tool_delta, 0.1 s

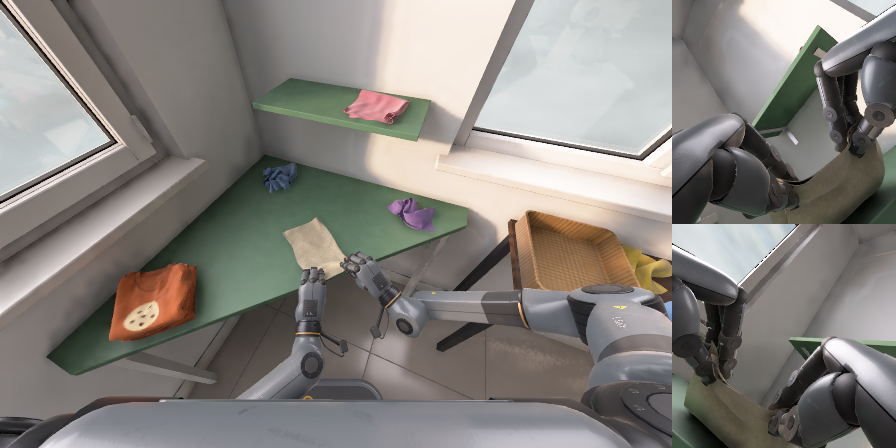R 29 591 330, -60 48 65, -31 -88 36, 0, tips 16 38 124, 24 50 125, 6 49 126, -13 48 121. L -51 590 298, -4 47 88, -6 88 -47, 0, tips 16 -40 125, 24 -53 126, 6 -51 126, -13 -48 121. Base. Head 0 50. Camera 1439, 0 77 64, 100 0 0

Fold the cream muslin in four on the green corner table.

R501518491500500500500t504530486i499483492m500490494r500501500 L499482491500500500500t504471488i499516494m500510495r499500500 B500500500
